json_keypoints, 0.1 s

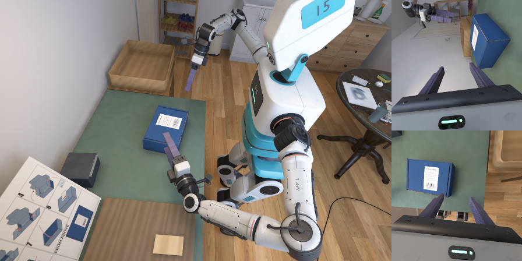R 429 -162 195, 20 18 -96, -9 -98 -20, 80. L 476 215 184, 50 -87 -1, -5 -1 -100, 80. Base. Camera 398 709 826, -3 -67 -74, -99 -8 11
{"right": {"points": [405.7, -182.9, 311.1, 434.0, -112.9, 205.3, 424.6, -210.5, 185.5]}, "left": {"points": [416.5, 319.5, 185.1, 473.4, 214.5, 133.5, 478.6, 216.0, 233.5]}, "base": [0.0, 0.0, 0.000]}

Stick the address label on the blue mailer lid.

{"right": {"points": [402.4, -196.0, 318.2, 429.9, -128.4, 210.7, 420.4, -226.4, 193.1]}, "left": {"points": [416.2, 323.5, 184.8, 474.3, 218.2, 135.4, 478.4, 221.1, 235.4]}}
